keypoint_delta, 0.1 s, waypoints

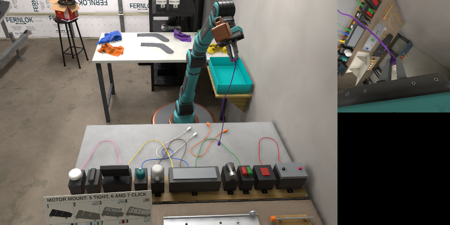R 286 562 1029, 17 62 -76, 78 -56 -29, 13. Camera 1209, 1 65 76, 100 -1 0

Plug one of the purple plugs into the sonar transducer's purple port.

R500500500510493496489508503
